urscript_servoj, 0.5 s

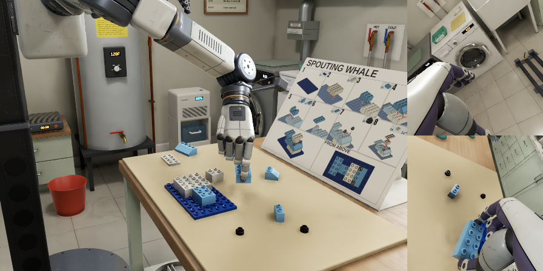R joints 47 88 -78 96 -124 86 -42, 335 -635 68, 1 -1 -100, -49 -87 0, 40, tips 15 9 124, 15 81 125, 7 45 63, -10 43 56, -22 42 51. L joints 82 53 -52 109 66 -97 46, 561 255 400, 0 0 -100, -100 0 0, 96, tips 15 12 123, 21 -106 124, 4 -106 125, -13 -107 122, -28 -104 102. Torso joints 785. Base. Camera -79 -1262 390, 43 85 -31, 89 -45 0
servoj([0.8252, 1.5303, -1.3609, 1.6817, -2.1583, 1.4957, -0.7277]) # right
rq_move(149) # right
set_thumb([0.015, 0.009, 0.124]) # right
set_index([0.015, 0.081, 0.125]) # right
set_middle([0.007, 0.045, 0.063]) # right
set_ring([-0.010, 0.043, 0.056]) # right
set_little([-0.022, 0.042, 0.051]) # right
servoj([1.4315, 0.9194, -0.9115, 1.9013, 1.1452, -1.7006, 0.8010]) # left
rq_move(0) # left
set_thumb([0.015, 0.012, 0.123]) # left
set_index([0.021, -0.106, 0.124]) # left
set_middle([0.004, -0.106, 0.125]) # left
set_ring([-0.013, -0.107, 0.122]) # left
set_little([-0.028, -0.104, 0.102]) # left
set_torso([0.785])
set_base([0.000, 0.000, 0.0000])

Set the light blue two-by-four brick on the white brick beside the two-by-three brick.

servoj([0.8049, 1.5518, -1.3340, 1.6566, -1.8607, 1.6530, -0.3239]) # right
rq_move(189) # right
set_thumb([0.016, 0.029, 0.122]) # right
set_index([0.017, 0.063, 0.122]) # right
set_ring([-0.011, 0.042, 0.056]) # right
